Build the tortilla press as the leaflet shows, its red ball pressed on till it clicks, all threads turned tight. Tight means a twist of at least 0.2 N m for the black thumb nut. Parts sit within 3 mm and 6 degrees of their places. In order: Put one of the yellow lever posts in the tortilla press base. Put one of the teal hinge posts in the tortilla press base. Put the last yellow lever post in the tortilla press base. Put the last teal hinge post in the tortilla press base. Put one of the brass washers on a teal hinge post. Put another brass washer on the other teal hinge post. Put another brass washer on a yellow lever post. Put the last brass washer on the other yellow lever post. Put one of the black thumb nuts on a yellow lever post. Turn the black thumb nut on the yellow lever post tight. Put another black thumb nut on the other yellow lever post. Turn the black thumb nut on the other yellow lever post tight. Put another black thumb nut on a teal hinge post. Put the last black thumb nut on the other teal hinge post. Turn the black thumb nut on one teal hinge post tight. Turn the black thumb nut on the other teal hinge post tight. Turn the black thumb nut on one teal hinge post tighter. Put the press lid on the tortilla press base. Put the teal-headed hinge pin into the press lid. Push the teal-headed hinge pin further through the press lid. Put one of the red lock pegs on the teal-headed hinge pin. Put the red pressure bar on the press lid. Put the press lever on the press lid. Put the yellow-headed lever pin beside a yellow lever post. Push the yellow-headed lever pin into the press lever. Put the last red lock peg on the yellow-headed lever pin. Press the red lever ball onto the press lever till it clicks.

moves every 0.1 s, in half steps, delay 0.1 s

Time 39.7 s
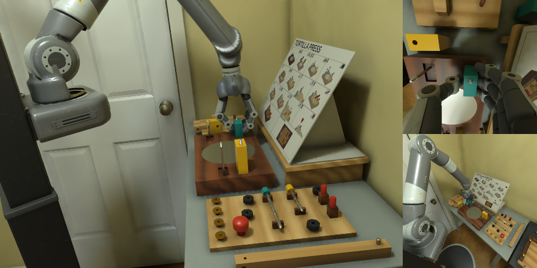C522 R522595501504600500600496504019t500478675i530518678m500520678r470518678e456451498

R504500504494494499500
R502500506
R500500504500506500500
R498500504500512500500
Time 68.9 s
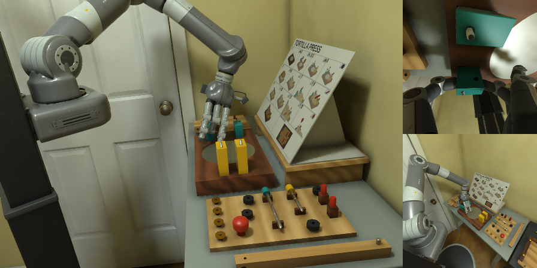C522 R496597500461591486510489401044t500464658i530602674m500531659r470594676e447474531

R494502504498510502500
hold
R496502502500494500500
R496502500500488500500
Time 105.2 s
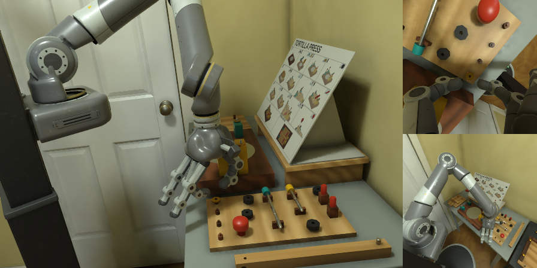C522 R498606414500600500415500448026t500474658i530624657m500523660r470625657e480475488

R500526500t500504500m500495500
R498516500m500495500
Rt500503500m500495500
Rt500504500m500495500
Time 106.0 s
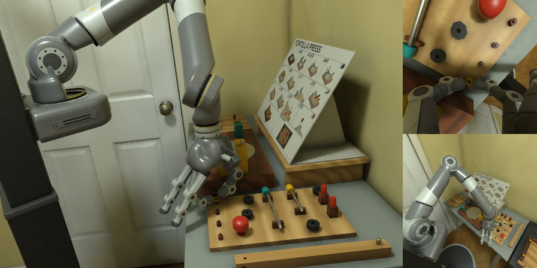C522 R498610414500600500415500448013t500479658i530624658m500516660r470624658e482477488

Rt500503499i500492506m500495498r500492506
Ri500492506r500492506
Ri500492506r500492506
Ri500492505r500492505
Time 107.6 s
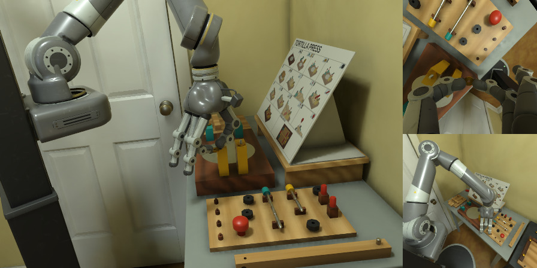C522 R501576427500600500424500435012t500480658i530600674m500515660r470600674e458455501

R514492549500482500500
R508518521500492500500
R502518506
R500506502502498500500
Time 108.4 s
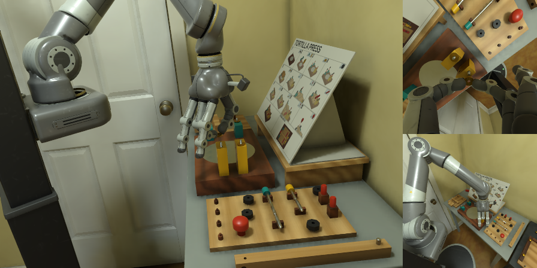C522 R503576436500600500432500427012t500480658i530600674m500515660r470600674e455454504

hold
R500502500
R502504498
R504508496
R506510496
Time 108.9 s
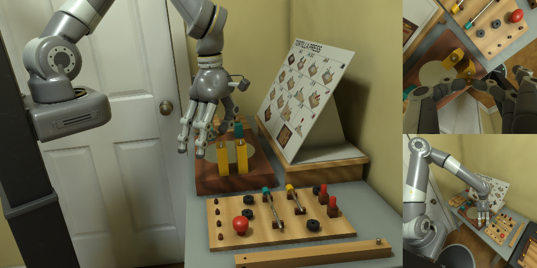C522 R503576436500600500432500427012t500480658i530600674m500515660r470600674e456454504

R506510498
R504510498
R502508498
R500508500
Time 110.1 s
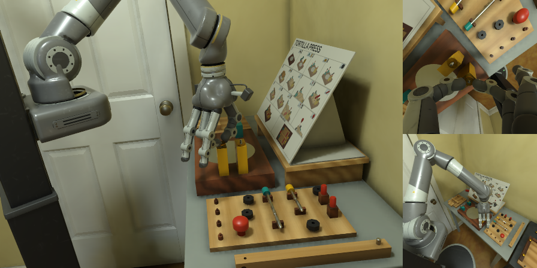C522 R505582435500600500432500427012t500480658i530600674m500515660r470600674e460458503

R500508500
R500508500
hold
hold
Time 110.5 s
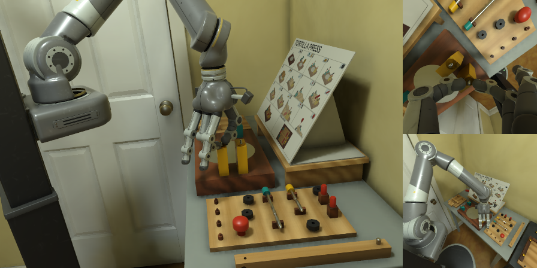C522 R505584435500600500432500427012t500479658i530600674m500515660r470600674e461458503

R500500500
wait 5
Rt500502499m500497498
R500498500t500501500m500499500
Rt500498500m500501500
R500494500t500497500m500503500
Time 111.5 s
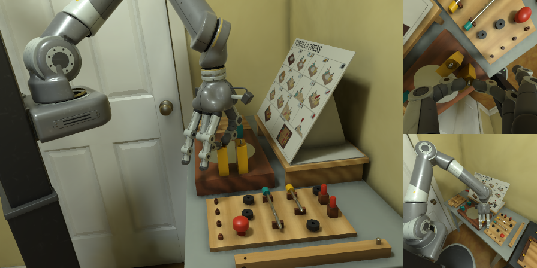C522 R505583435500600500432500427012t500480658i530600674m500515660r470600674e461458503

R502482500t500495500m500505500
R507470493500502500500t500491500i500509495m500511500r500509495
R528472474500504502500t500490500i500517490m500513500r500516490
R552482454502506504500i500519488m500510500r500518488
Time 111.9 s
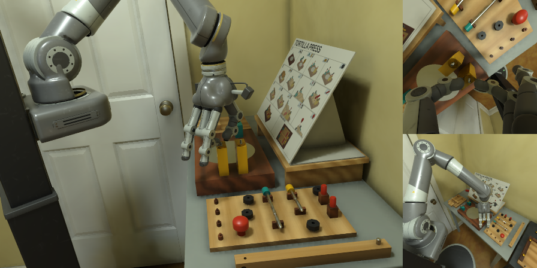C522 R506579433500600500431500428026t500473658i530604672m500523660r470604672e460457502

R573502438505516508500i500514490r500515489
R583518431507530511500t500498500i500509493r500510492
R583532435507542515500i500506495r500507495
R580540443508550519500r500504497
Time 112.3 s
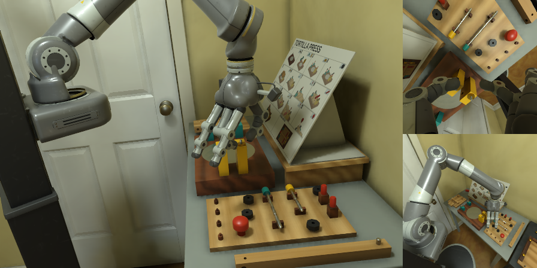C522 R522580420493600504420497440039t500468658i530622659m500530660r470621659e478471488

R583544463508546519500
R589546481505536516500i500501499
R588544493503526510500
R584540501501520508500
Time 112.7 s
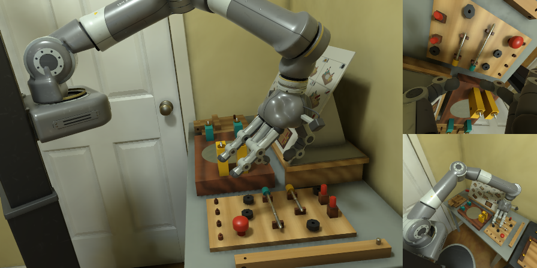C522 R538588413481597512407487466039t500467658i530624658m500530660r470625657e490488475

R581536503500518506500
R573538504500516504500
R562540503502512502500
R538540503502506500500
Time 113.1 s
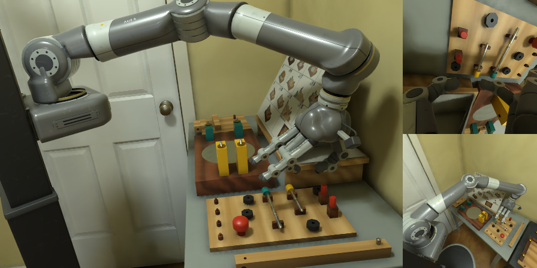C522 R555597413476596516404480479039t500467658i530623658m500530660r470625657e495506460

R514538501500502498500
R502522504
R500508504
R502500500
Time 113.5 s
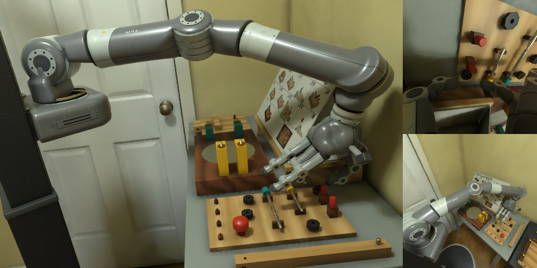C522 R560605413476596517404479482039t500467658i530623658m500530660r470625657e496515453

hold
hold
hold
hold
hold
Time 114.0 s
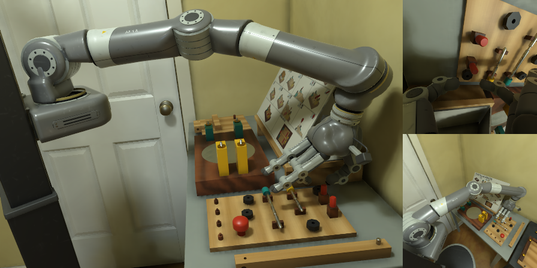C522 R560605413477596517404480482039t500467658i530623658m500530660r470625657e496514454

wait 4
R498512502t500506500m500495500
R498524502
R498530502m500495500
R500526500t500503500m500495500
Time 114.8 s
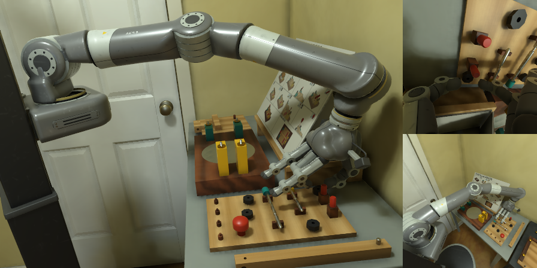C522 R560608414477596517404480482031t500472658i530623658m500526660r470625657e496516454

R500514500t500502500m500495500
Rt500502500m500495500
Rt500503500m500495500
Rt500504500m500495500
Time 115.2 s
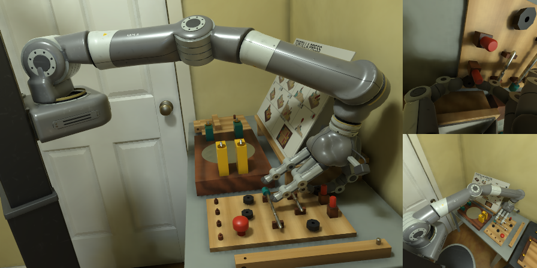C522 R560611414477596517404480482023t500474658i530623658m500521660r470625657e496518453

Rt500500499m500499499
Rt500502498i500499500m500495497r500498501
Rt500504497i500495504m500492495r500494505
Ri500492507m500491495r500493506
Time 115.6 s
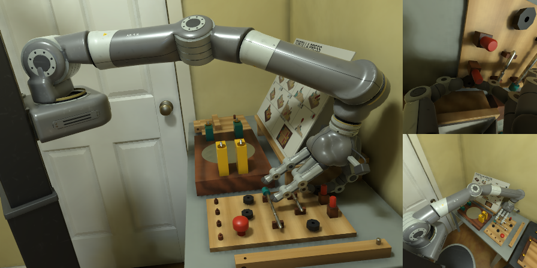C522 R560611414477596517404480482021t500475657i530619662m500519659r470622659e496518453

Rt500506498i500493506m500491496r500492506
Ri500494504r500492506
R500498500i500495504r500492506
R498482500500498500500t500506498i500497502m500491497r500492505
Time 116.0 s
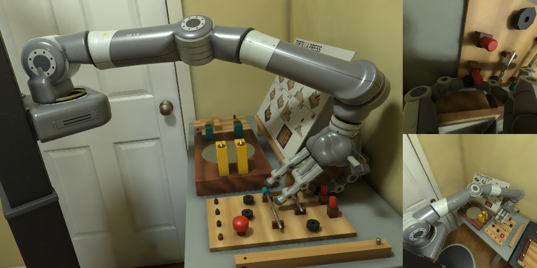C522 R560611414477596517404480482018t500476657i530609669m500518659r470614666e496518453

R492464499502496500500r500492505
R471440494506484496500m500491496r500492505e497444534
R449426490507468491500t500505498i500499501m500490495r500492505
R431418488509456489500
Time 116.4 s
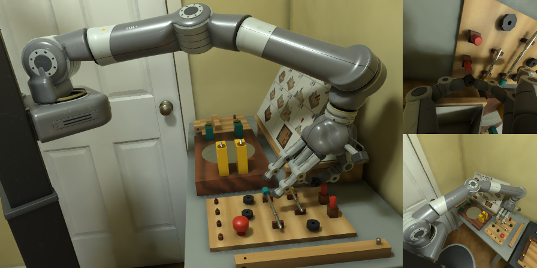C522 R554599412478596517406484469017t500477657i530608670m500517660r470603673e495505461

R419416489513448487500
R422424498515438485500
R433434512515432485500
R446448527513430485500
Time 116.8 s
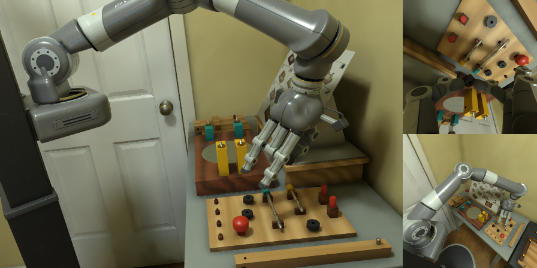C522 R538583412483597518428500430017t500477657i530606672m500517660r470600675e487480468

R459460536513430483500
R469470539511432483500
R475476538511434485500
R479480538511434483500
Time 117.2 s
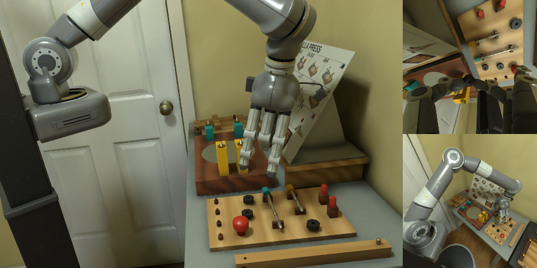C522 R530576421487597518474515404017t500477657i530606672m500517660r470599675e477463470

R481482534508432481500
R480484530508430481500
R484488525508430481500
R490492519508430481500
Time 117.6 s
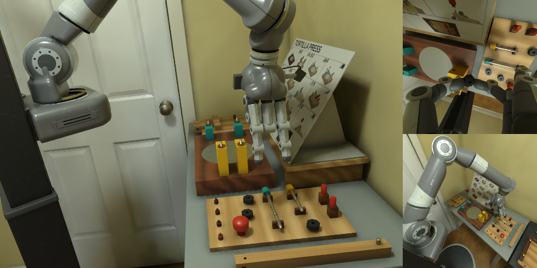C522 R527573427491598519523520405017t500477657i530606672m500517660r470599675e470454469

R491494515506428481500e473470484
R491494513504428480500e473474484
R491496513504430480500
R493498509504430480500
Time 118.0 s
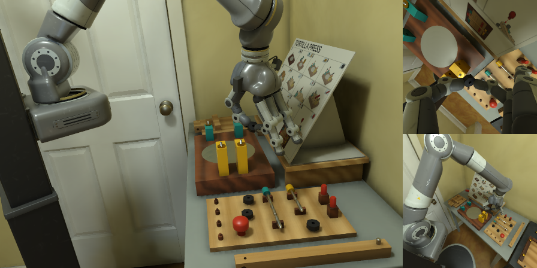C522 R525571431497598520577515438017t500477657i530606672m500517660r470599675e462446464

R494498504504430480500
R495498506502430480500
R495500506500430478500
R495500506500430478500
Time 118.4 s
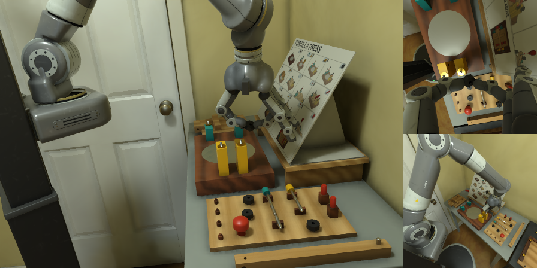C522 R524571432501598521598503481017t500477657i530606672m500517660r470599675e458443459

R495498506498430478500
R495498506498430478500
R495498508496430478500
R495498506496430478500
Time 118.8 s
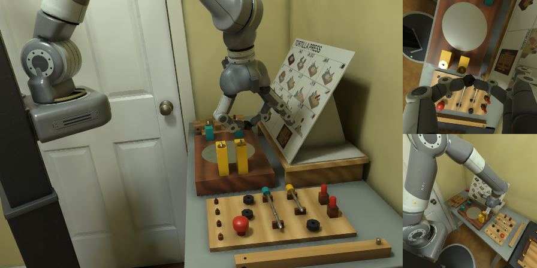C522 R523571433506598521593486534017t500477657i530606672m500517660r470599675e453439454

R495500506496430478500
R495500506494430478500
R495500506492430477500
R495498508492430477500
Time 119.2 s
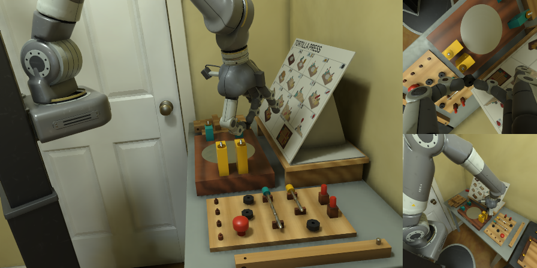C522 R522571435512597522552475582017t500477657i530606672m500517660r470599675e447436448

R495498506492430479500
R495500506490430479500
R495502506490434479500
R494514504495454482500
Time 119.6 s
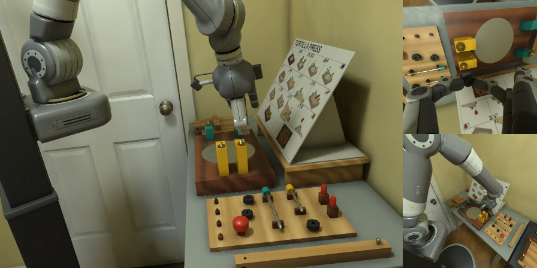C522 R521571436516596522505477597017t500477657i530606672m500517660r470599675e444435445

R496526502497476490500
R500520500498490496500
hold
hold
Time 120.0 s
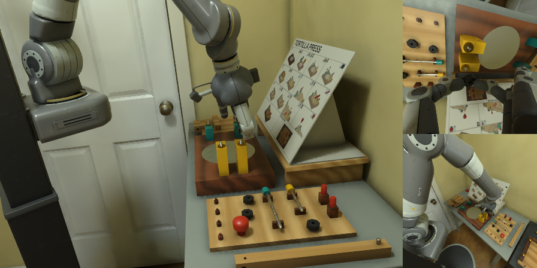C522 R520575437518596523486480597017t500477657i530606672m500517660r470599675e444436442

hold
hold
Rt500504499i500502499m500489494
hold
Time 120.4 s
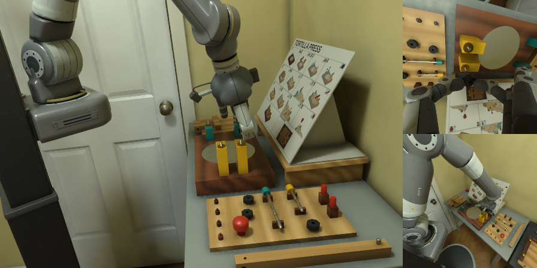C522 R520574437518596523487480597017t500477657i530606672m500517660r470599675e444436442

hold
R498502500500496500500
R496506500500490500500
R494508499500488500500
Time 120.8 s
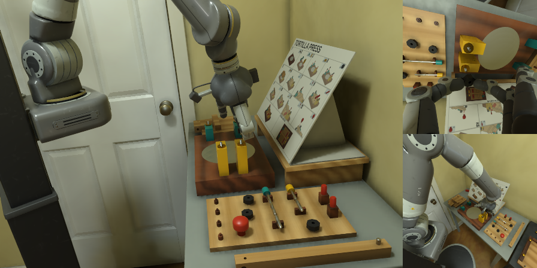C522 R520575437518596523485480597017t500477657i530607671m500517660r470599675e444436442

R494508499500488500500
R494508499500490500500
R496508500
R500508500
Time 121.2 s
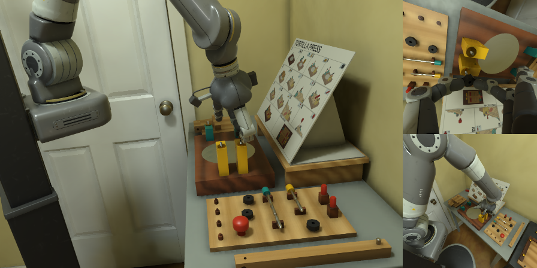C522 R519577437516596524477480595017t500477657i530608671m500517660r470599675e445437440

R500508500
R500508500
R500506500e508502503
R500506498e508504503
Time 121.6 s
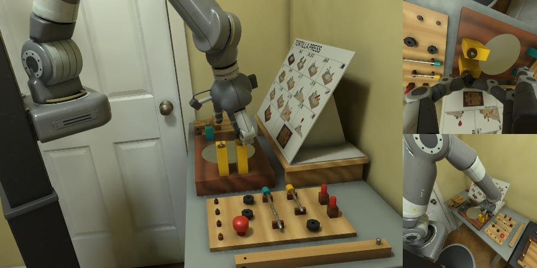C522 R519578437516596524477480595017t500477657i530608671m500517660r470599675e446437440

R500508498
R502508496
R502506496
hold
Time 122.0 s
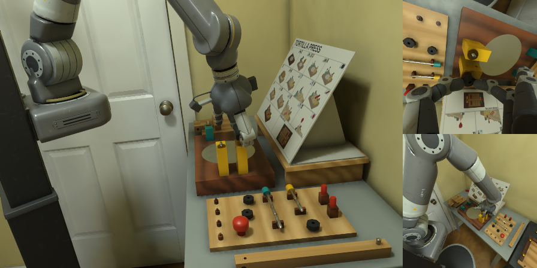C522 R519579436516596524477479595017t500477657i530608671m500518660r470599675e447438439

R502500500
hold
hold
hold
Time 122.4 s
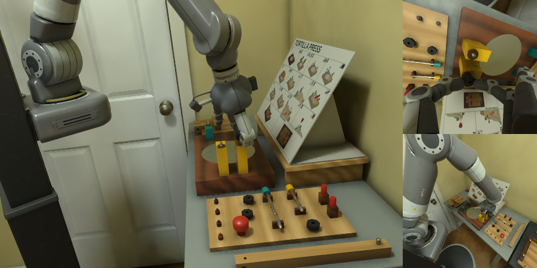C522 R519579436516596524477480595017t500477657i530608671m500518660r470599675e447438440

hold
hold
R502504496
R502508496500498500500
hold
